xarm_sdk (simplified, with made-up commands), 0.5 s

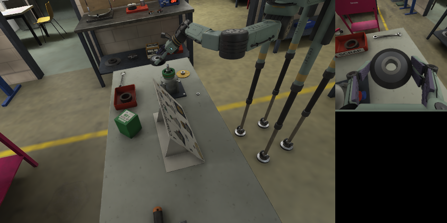R 738 -319 134, 67 -36 -65, -47 -88 1, 93. Base. Camera 984 651 638, -18 -70 -69, -93 35 -11
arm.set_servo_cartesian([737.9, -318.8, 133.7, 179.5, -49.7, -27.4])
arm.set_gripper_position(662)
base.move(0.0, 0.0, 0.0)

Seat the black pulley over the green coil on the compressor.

arm.set_servo_cartesian([736.9, -247.4, 208.6, 179.9, -50.3, -21.7])
arm.set_gripper_position(594)
